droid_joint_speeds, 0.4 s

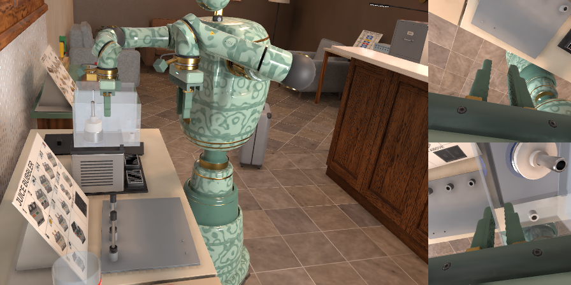R joints 93 7 -89 83 -128 111 -126, 466 21 320, 0 0 -100, -25 -97 0, 15. L joints 127 79 -104 120 149 -127 87, 361 378 431, 0 0 -100, 0 -100 0, 24. Torso joints 375. Base. Camera 815 1262 762, -50 -78 -38, -86 50 10

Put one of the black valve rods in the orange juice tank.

[0.14, 0.00, 0.08, -0.01, 0.04, 0.17, -0.08, 0.87, -0.42, -0.20, 0.02, -0.32, -0.50, 0.46, -0.57, 0.66, 0.001, 0.000, 0.000, 0.000]
